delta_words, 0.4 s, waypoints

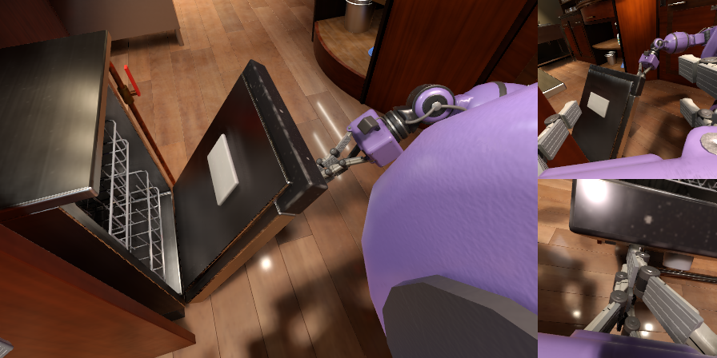R 96 504 380, -77 60 -20, -24 0 97, 0. L -175 257 -4, 50 14 85, 87 -6 -50, 128. Camera 1011, -4 80 59, 100 4 0

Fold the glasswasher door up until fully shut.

R left 79 up 61 near 21 ccw 1 tipleft 1 L right 0 tipaway 0
